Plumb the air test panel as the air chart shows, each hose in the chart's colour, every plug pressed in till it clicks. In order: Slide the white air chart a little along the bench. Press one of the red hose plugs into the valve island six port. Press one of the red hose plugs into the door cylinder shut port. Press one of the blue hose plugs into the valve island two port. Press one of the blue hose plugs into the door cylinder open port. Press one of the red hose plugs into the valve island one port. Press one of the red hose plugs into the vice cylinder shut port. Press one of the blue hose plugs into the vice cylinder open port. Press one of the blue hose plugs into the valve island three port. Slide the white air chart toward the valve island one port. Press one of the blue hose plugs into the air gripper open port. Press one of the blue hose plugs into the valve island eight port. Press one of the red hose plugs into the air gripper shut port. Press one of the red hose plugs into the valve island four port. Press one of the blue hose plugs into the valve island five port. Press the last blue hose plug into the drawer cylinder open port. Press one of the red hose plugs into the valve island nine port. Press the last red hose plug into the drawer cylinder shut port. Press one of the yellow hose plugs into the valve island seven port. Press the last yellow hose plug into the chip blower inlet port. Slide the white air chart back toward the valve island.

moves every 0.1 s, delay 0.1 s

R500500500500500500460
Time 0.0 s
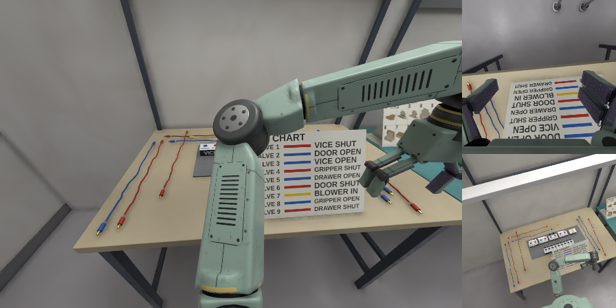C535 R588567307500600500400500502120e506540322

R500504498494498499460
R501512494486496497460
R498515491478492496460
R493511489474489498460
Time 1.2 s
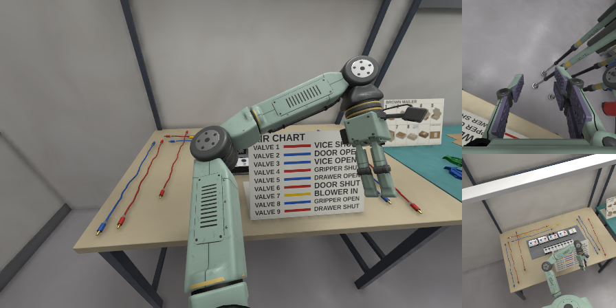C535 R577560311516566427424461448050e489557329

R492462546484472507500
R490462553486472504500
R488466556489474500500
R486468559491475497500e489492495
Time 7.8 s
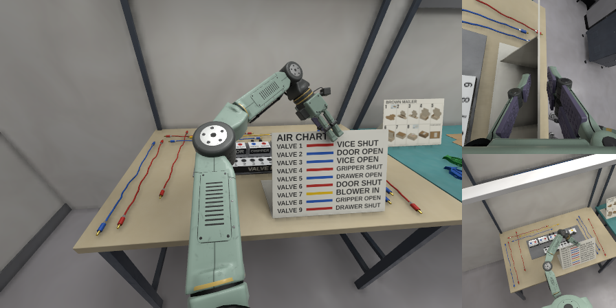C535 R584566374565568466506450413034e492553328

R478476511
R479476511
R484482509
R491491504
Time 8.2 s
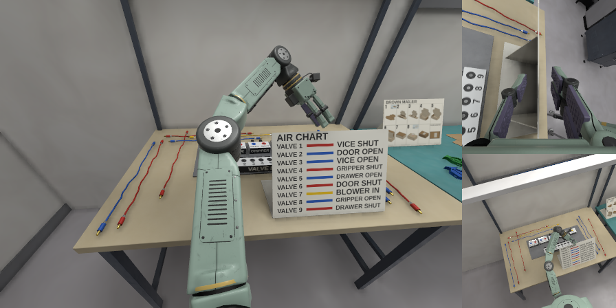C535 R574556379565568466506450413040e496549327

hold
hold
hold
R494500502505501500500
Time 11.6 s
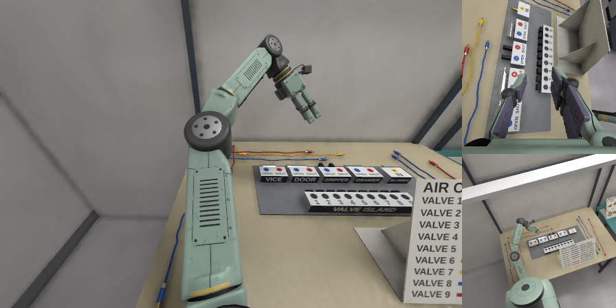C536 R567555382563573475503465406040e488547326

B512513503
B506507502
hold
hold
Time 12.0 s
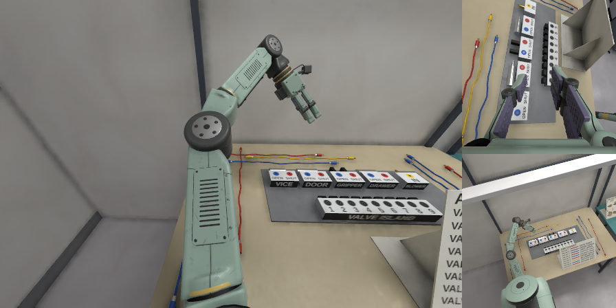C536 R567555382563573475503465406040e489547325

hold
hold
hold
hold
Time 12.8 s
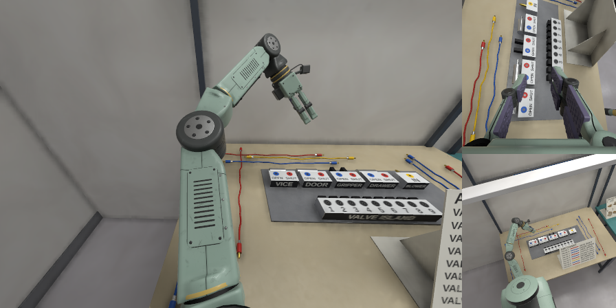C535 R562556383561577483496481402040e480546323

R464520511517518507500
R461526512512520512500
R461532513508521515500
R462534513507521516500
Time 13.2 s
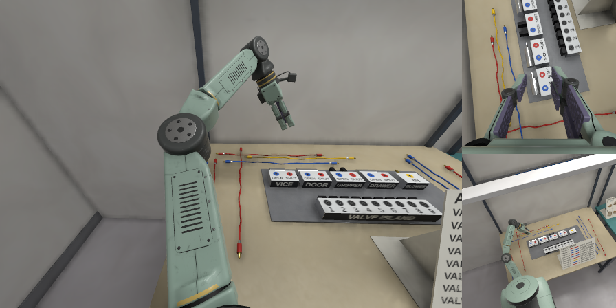C535 R546565388548587487471501404040e478548323

R463536513508522517500
R461537513509522517500
R461535513510522515500
R459534514511523514500
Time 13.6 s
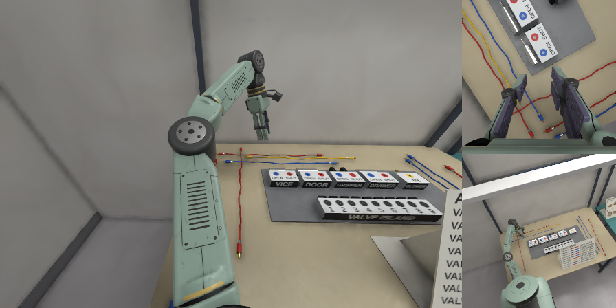C535 R529580393522597487441502419040e478551324

R459530514511523512500
R458528514511523511500e475502492
R457525514511523508500e471502490
R456523514510524507500
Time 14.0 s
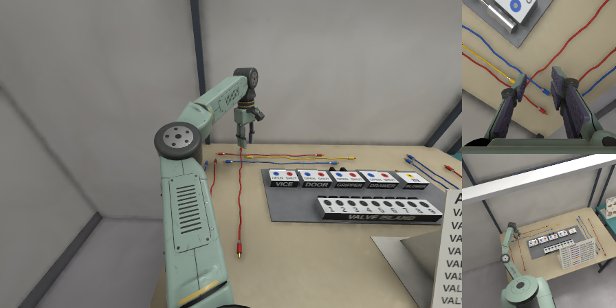C535 R512593399502600499417501444040e467553321

R456522514509524505500
R457522515509523504500
R458521514509521503500
R462522513507519502500
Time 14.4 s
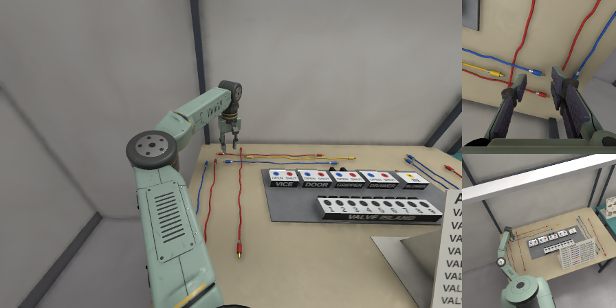C535 R493603405497599512403500476040e455557317

R469523511506515501500
R477524509504511501500
R485523505503507500500
R492519503501504500500
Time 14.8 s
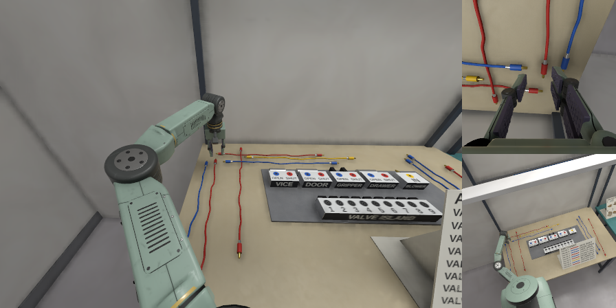C535 R481613410499598520400500496040e447564314

R497511501
hold
hold
hold
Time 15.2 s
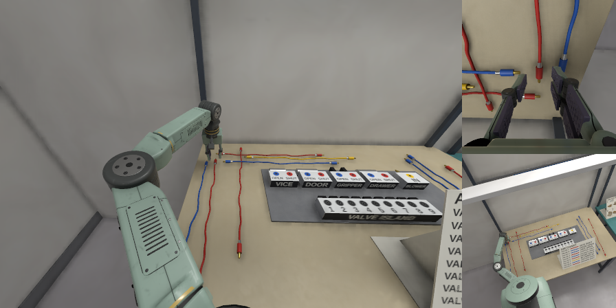C535 R479617410500598520400500499040e447565314

R500501500501500500483
R500504500
R500505500500500500500
R500506500
R500506500
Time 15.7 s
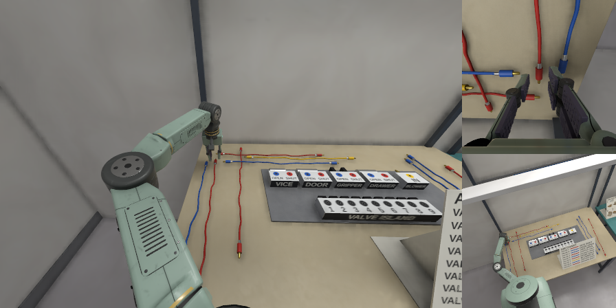C535 R479618410500598521400500499023e446566314

R500506500500501500500
R500506500
R500506500
R500506500
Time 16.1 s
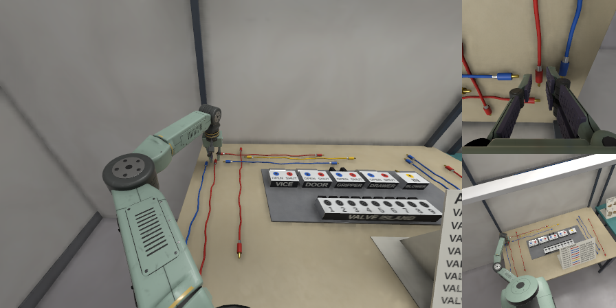C535 R479621410500598521400500500023e446567314

R500506500
R500506500
R500505500
R500505500500501500500
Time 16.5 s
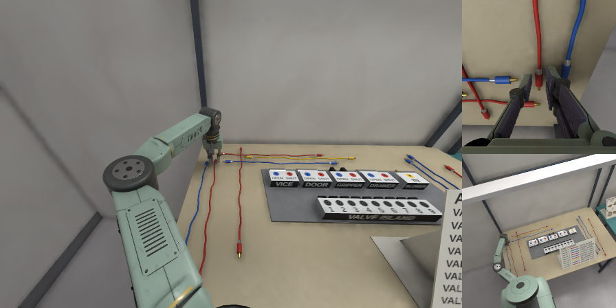C535 R479624410500598521400500500023e446568314

R499506500
R499506500
R500506500
R500504500
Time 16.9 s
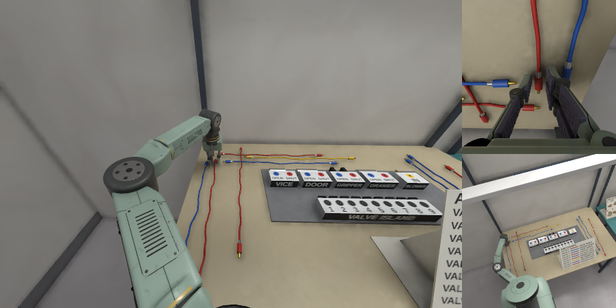C535 R479626410500598521400500500023e445570314

R500503500
R500503500
R500503500
R500504500
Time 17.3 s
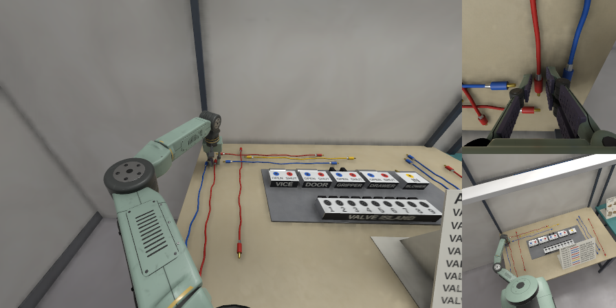C535 R479627410500598521400500500023e445570314

R500500500
hold
hold
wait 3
R501500500500500500477
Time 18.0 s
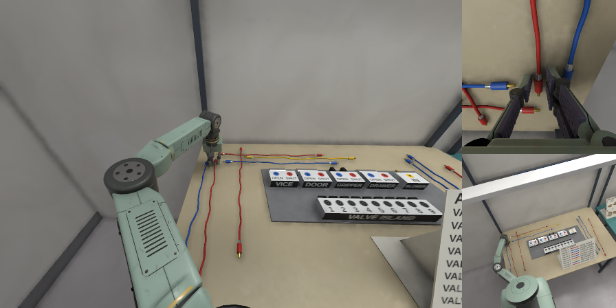C535 R479627410500598521400500500023e445570314

hold
hold
hold
hold
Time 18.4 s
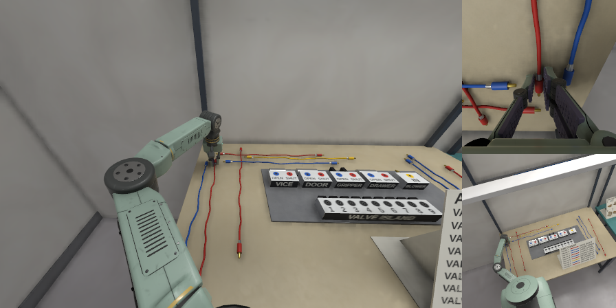C535 R479627410500598521400500500014e445570314

hold
hold
hold
hold
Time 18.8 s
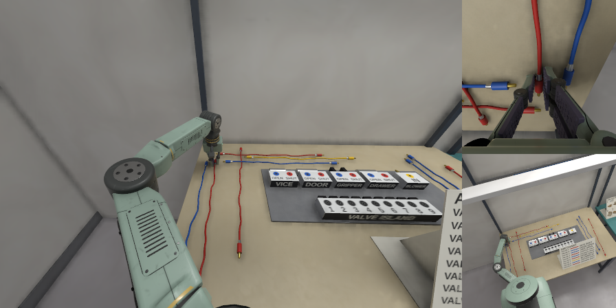C535 R479627410500598521400500500014e445570314

hold
R504486496499499500500
R510472491497499500500
R521467481494499500500
R531471472491499500500
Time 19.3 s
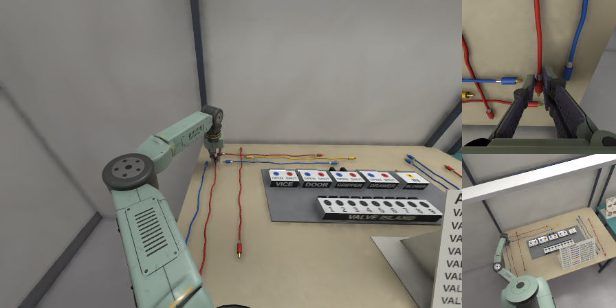C535 R484618406500599517400500499014e447565314

R539478464488498500500
R544483460486498500500
R545487461485498499500
R547489461484497499500
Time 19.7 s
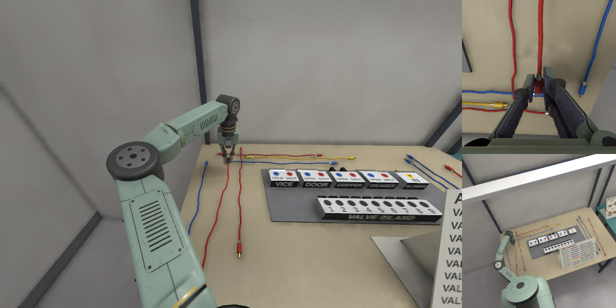C535 R501610391500600499400500496014e452559316

R548491461484496499500
R549491461484496499500
R549492463483495498500
R550492465483494498500
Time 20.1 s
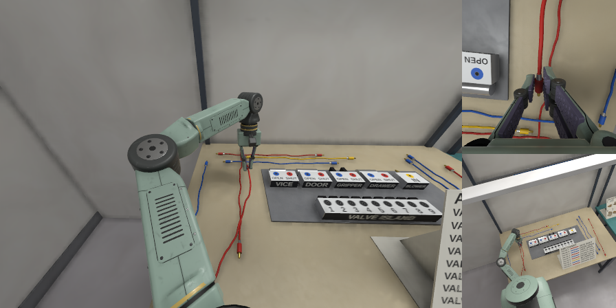C535 R522606374502597477400500490014e462558321

R551493467483493498500e528504514
R554493468482492497500e530505514
R554493471482492496500
R556493473482491495500
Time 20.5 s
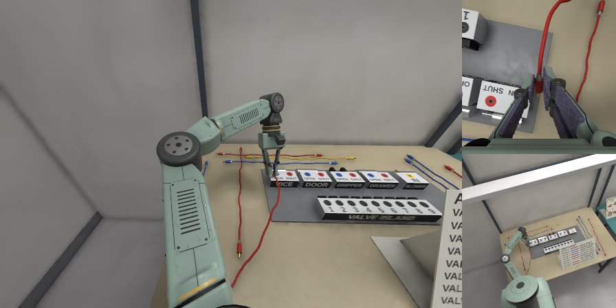C535 R545603361510588454402500479013e474561327

R555493476483490495500
R557493478483488495500
R558495481483487494500e525516508
R560496483483486492500e522517507
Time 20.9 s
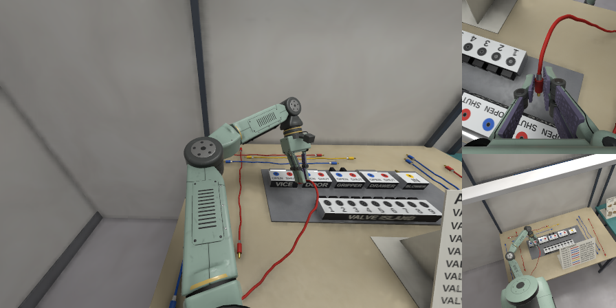C535 R569600351524573436407499464013e487567332

R560496487484484491500e517521506
R561496489484482491500e514522505
R562497491485480490500e509523504
R561497493487478490500e504520503
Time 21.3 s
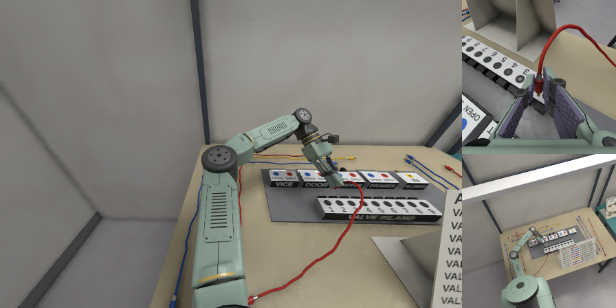C535 R595599346549553430418499442013e494576334

R560497494489477489500
R560498494491476489500
R556500495493477490500
R551504496494478491500
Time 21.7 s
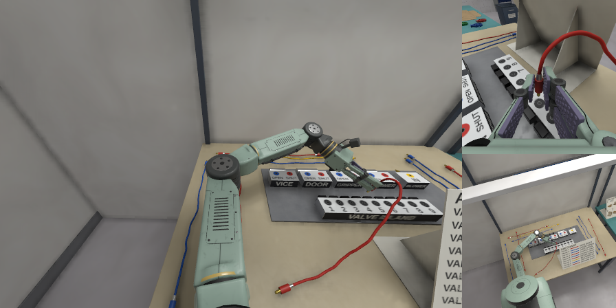C535 R620597343575535444440499420013e495583334

R542510497496481492500
R532515498498485494500e501512500
R519518499499490496500
R509518500500494498500
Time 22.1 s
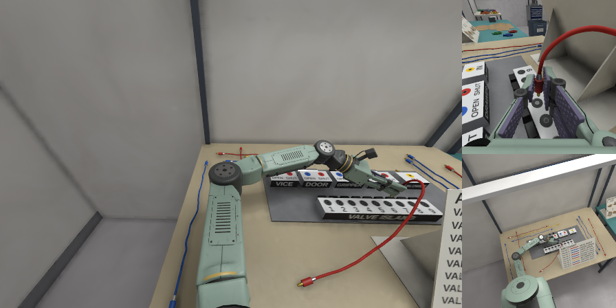C535 R635603342588526460459499409013e496590335

R503512501
hold
R500501500500500500500
hold
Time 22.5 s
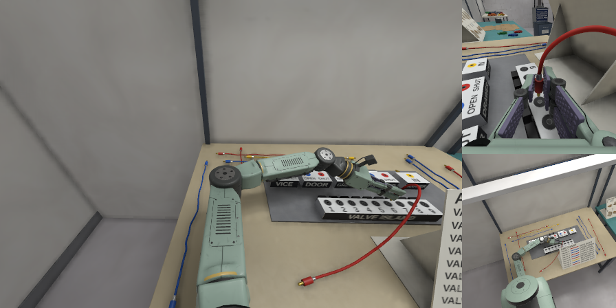C535 R636606342589525462461500408013e496592334

hold
hold
hold
R499505500500500499500
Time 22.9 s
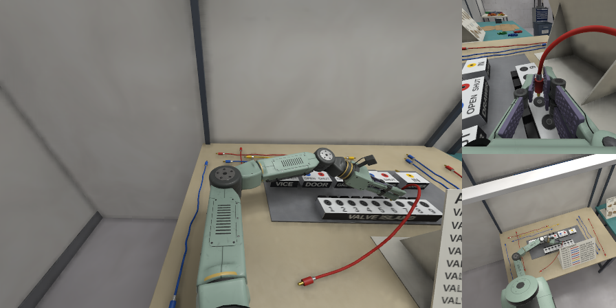C535 R636606342589525462461500408013e496592334

R498509499
R498509499499500499500
R499507500
R499506500
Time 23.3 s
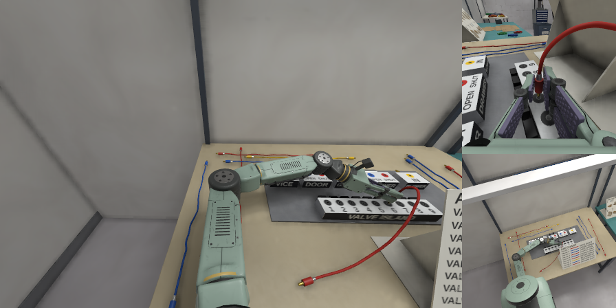C535 R635610342589523462461500408013e495595334

R500506500
R500505500
R500505500
hold
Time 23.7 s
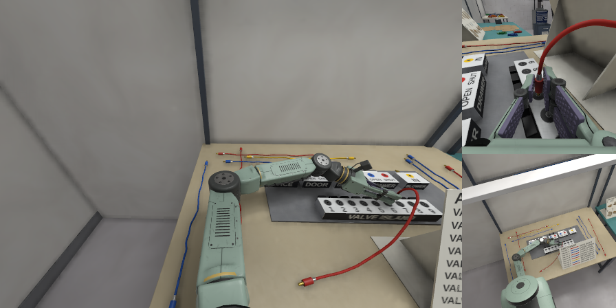C535 R635611342590523462461500408013e495597334

hold
hold
R501506500
R501509500501500502500
R501513500
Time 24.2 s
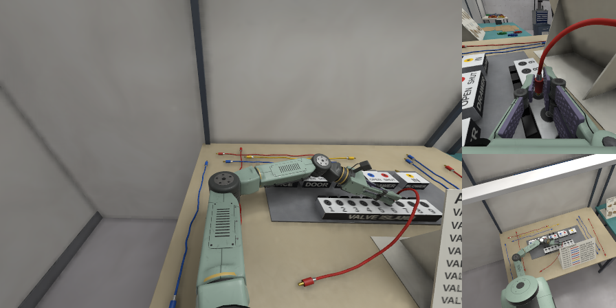C535 R635612342590523462461500408013e496597334

R501516500501500503500
R501520500
R501522500
R502519500
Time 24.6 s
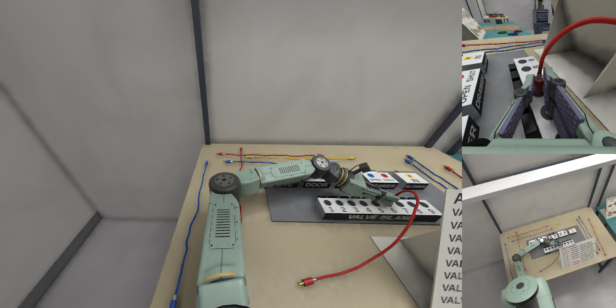C535 R635614342590523462461500408014e496599334

hold
hold
R501509500502500502500
R501502500501500501510
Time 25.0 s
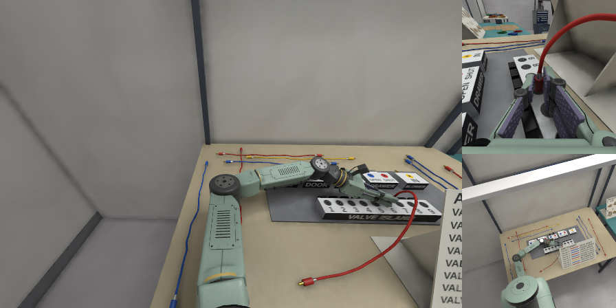C535 R635614342590522462461500408013e496600334

R501501500
hold
hold
R498500500
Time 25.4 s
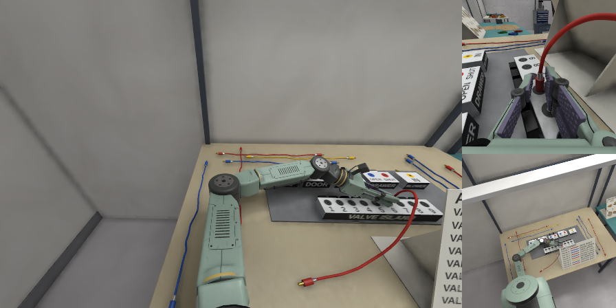C535 R635614342590523462461500408023e495599334

R486495504501501502500
R473488509503500506500
R465480509506500513500e475447500
R464477504508500520500
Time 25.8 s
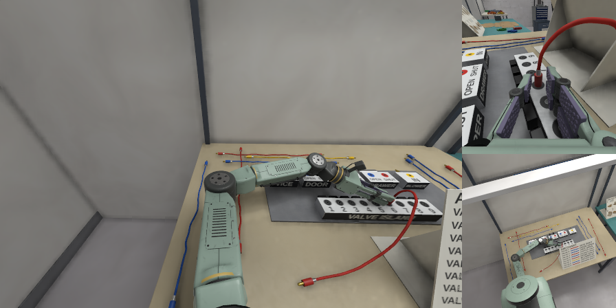C535 R627611344588530463461500408024e488587334

R471478500510501525500
R478482496512502527516
R482483492513504528500e519432484
R483486490512505527500e524455487
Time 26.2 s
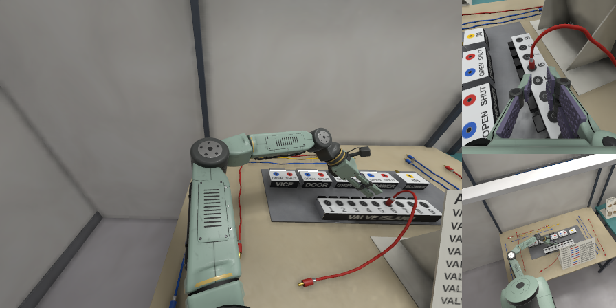C535 R615603344570564469460501408026e489556329

R482488490513508526500e525474492
R479493489513512524500e522491498
R470498484512513522500e510498500
R460505479511512519500e494506502
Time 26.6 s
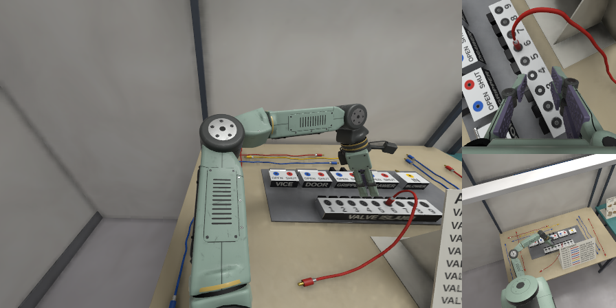C535 R606598339539589477448501415040e496549327

R453511473509504514500e475517505
R452514468506495510500e464521504
R453514463505487509500e462509497
R456513460504483509500e469500493
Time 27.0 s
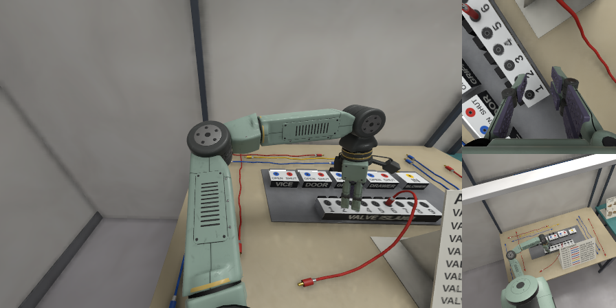C535 R586603327521597488447500415040e482555327

R460510458504480511500e480497494
R464507459503478512500e491499497
R467504460502477513500e501500500
R469503460502477514500e507495500
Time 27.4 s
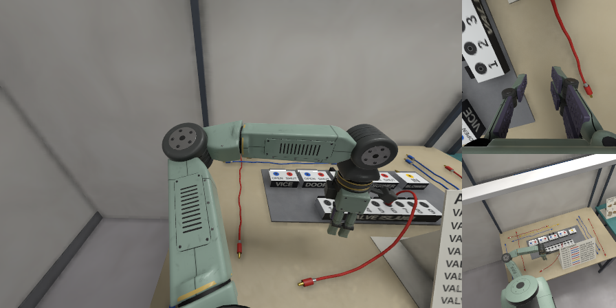C535 R570607310508600499475501403040e476554325

R471504462501477515500e511490499
R473505464499477514500e513495501
R478509470498480512500e511498502
R482515475498484510500
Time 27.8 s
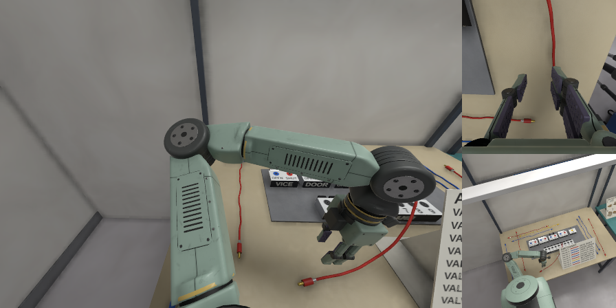C535 R557608294488599500509501400040e480551325

R489518484498490507500
R495518491498495504500
R498512496
hold
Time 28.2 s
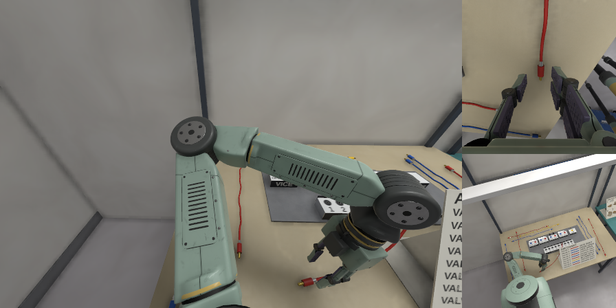C535 R553616288480598496522500402040e482551325

R500500500
hold
R500501500500500500484
R500505500
R501511500
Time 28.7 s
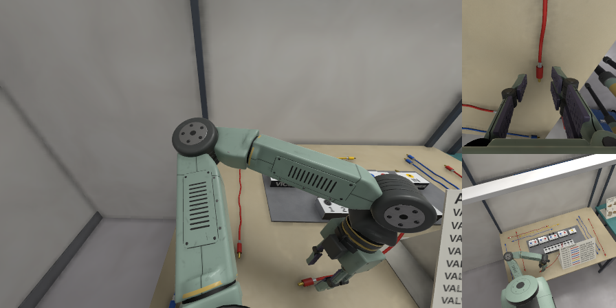C535 R553616288480598495522500402037e482551326

R501517500500501500500
R500520499
R500518499
R500514500
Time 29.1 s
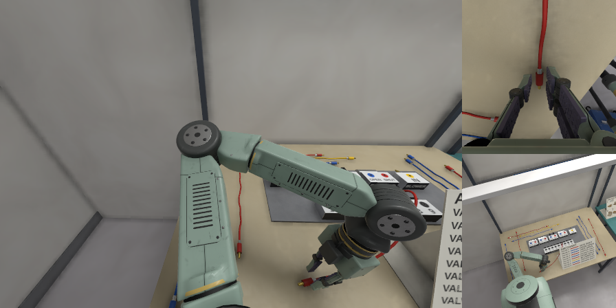C535 R553624288479598495521500402024e484554327

R500510500
R500506500
R500503500
hold
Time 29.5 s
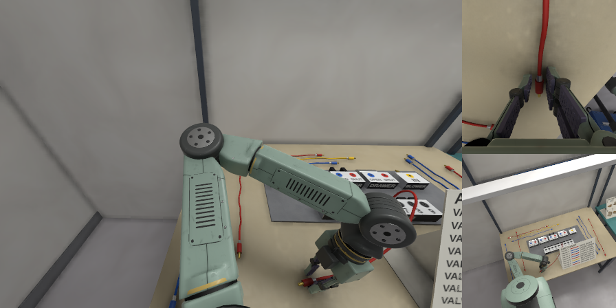C535 R554627288480598496521500402023e484555328

hold
R500502500500500500477
hold
hold
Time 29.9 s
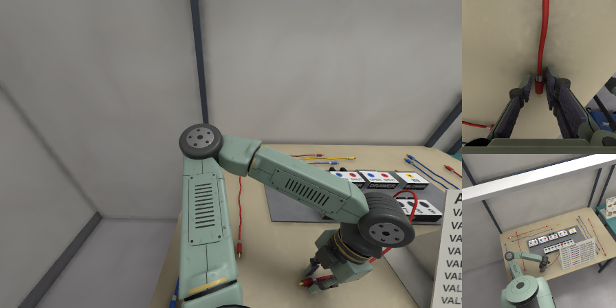C535 R554627288480598495521499402020e484555328

hold
hold
hold
hold
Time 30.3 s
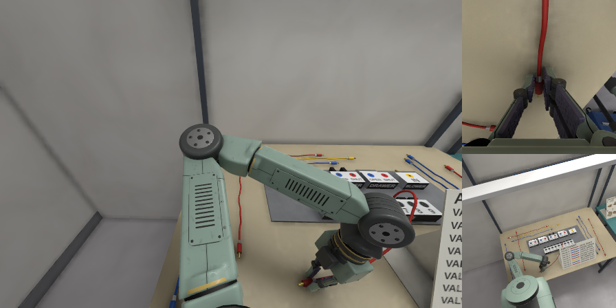C535 R554627288480598495521499402014e484556328

R500501501
hold
hold
R502486505501499499500
R504471510502498497500
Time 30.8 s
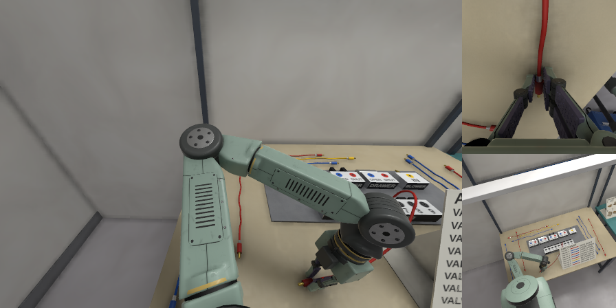C535 R554627288480598495521499402014e483554327

R508462518502496493500
R513459526502495489500
R517459534504493486500
R519461538505492484500e479501493
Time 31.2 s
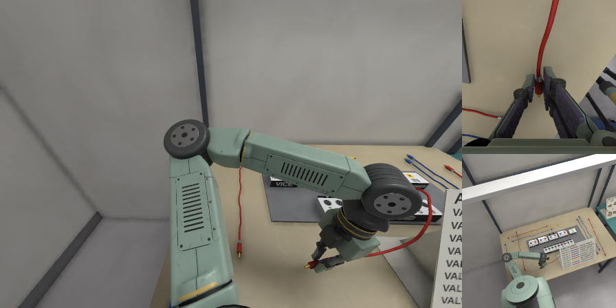C535 R558610297493600498527500404014e474551323

R520462542506491483500e480504495
R521464544507491482500
R522465545508491481500
R523465546509491481500
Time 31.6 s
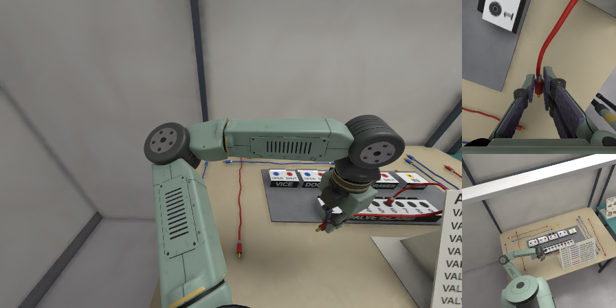C535 R567595315518598507539500408014e467553321

R523465546510490481500
R523466546511490481500
R524467546511491481500
R524468545512491481500
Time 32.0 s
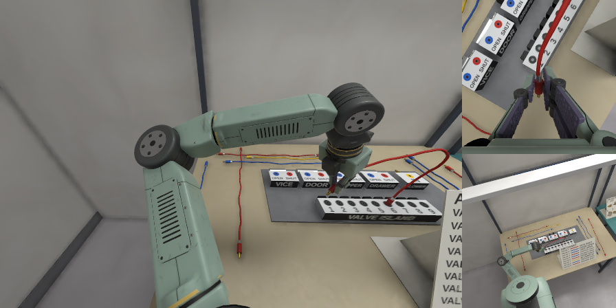C535 R576580334541588524551500414014e465553320

R526470546513491481500
R528472548515490480500e504506504
R529479547516490480500e506511507
R527488545517491480500e506515508
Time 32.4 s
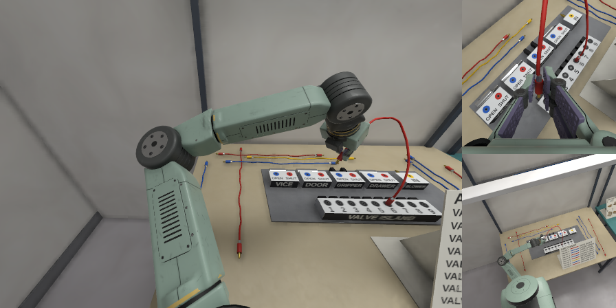C535 R587568355557568546563500422014e467555322

R521507542516496481500
R515526538515503483500
R507543529511511486500
R501552520508516489500e474565498
